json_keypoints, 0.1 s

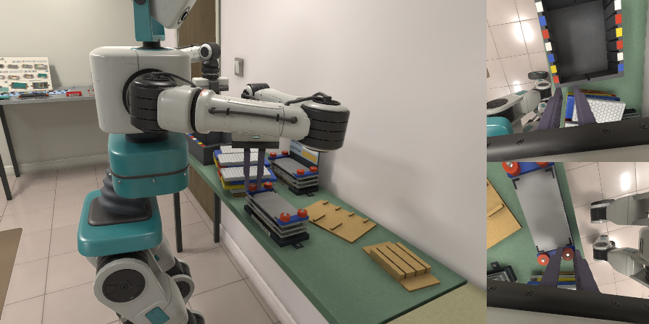R 320 -73 90, -1 1 -100, -96 28 1, 23. L 300 336 177, 0 0 -100, 99 11 0, 23. Base. Camera 2 -863 500, 32 87 -37, 94 -33 2
{"right": {"points": [321.5, -73.5, 210.2, 341.3, -78.7, 90.0, 299.6, -66.7, 90.4]}, "left": {"points": [299.5, 335.5, 296.5, 321.1, 338.0, 176.5, 278.1, 333.1, 176.5]}, "base": [0.0, 0.0, 0.000]}

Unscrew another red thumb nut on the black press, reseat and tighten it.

{"right": {"points": [321.6, -73.3, 212.3, 339.1, -75.5, 92.2, 301.9, -69.9, 92.5]}}
